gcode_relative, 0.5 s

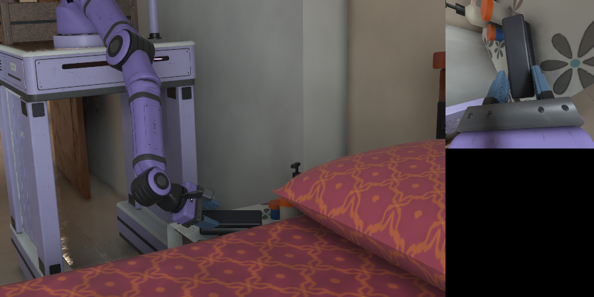R 937 13 56, -3 84 -54, 61 -42 -67, 44. Camera 2256 -657 584, -86 46 -23, 48 88 -3

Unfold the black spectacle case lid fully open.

G91 G1 X-8.4 Y2.3 Z-0.2 A6.1 B8.7 C-6.5 S39.8
